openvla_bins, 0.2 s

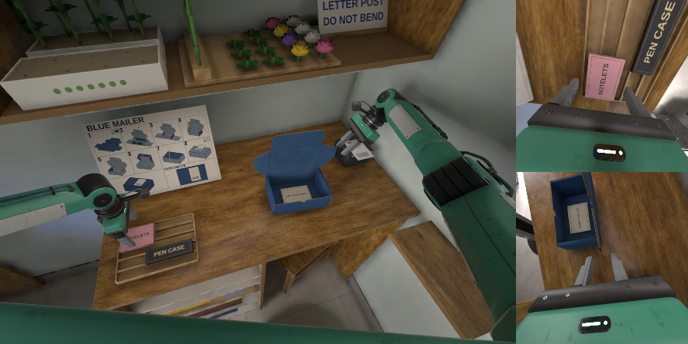R 314 -89 843, -53 62 57, -19 -75 64, 33. L -402 184 724, 1 66 76, 28 72 -63, 88. Base. Camera 744, 0 -65 -76

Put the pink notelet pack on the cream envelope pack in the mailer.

128 128 128 128 128 128 77 124 134 134 128 128 128 203 128 128 128
